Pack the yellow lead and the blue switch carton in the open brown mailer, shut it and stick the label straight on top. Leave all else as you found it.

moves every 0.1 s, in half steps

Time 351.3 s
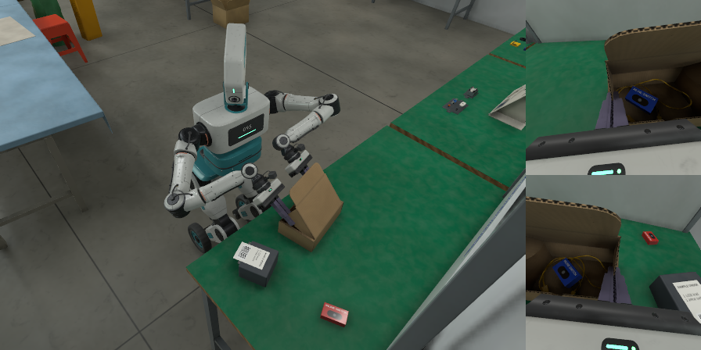C545 R542770454567555451440502420002e430757463 L575770499568555452444498417002e584717579

hold
hold
hold
R500502500500500500510
R500502500500500500509
hold
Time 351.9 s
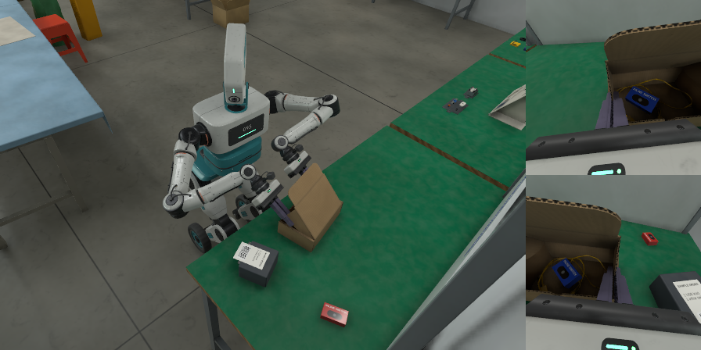C545 R542771454568554451440502420013e429757463 L574770499569554452444498417002e584717579

hold
R500498500500500500507
hold
R493492504
R483486513
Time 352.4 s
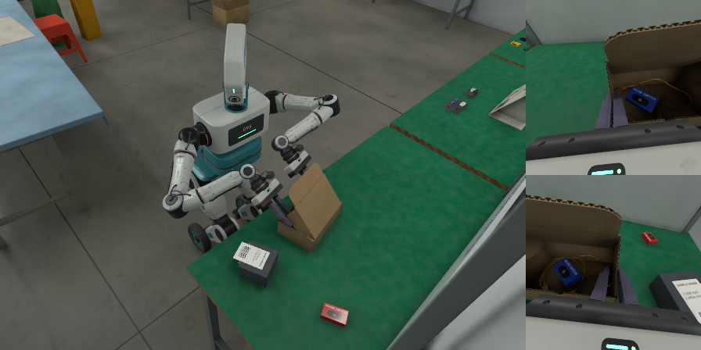C545 R541770455568555451440502420019e429757463 L574770499569555452444498417002e584717579

R472476520
R463464525500496500500
R457450525501488504493
R453434517500476506500
R455422511501464510488
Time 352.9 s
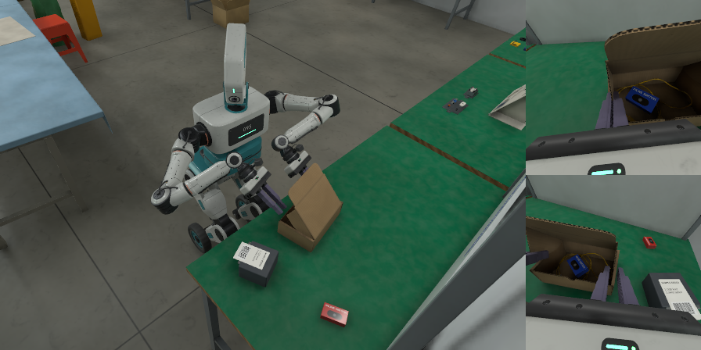C545 R530756461572557460451501413008e420751463 L574770499569555452444498417002e584717579

R460412505503454512500
R481406507504448513495
R508412512503446518500
R540428524502446520500
R567446533502448520500
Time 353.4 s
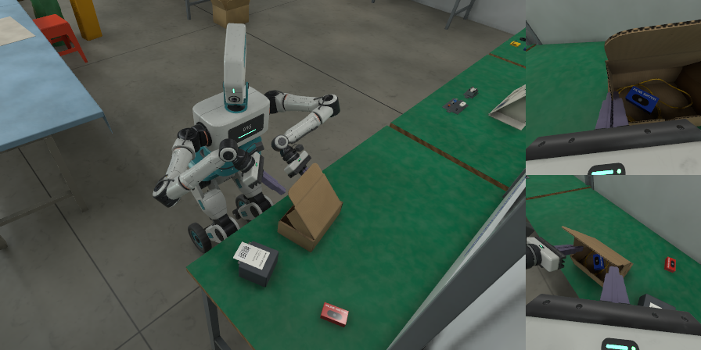C545 R532733465572569498498499400000e424739462 L574770499569555452444498417002e584717579

R582470541499452519500
R590494547499460517500
R583514549497468513500
R566526548496476509500
R538532539497484505500
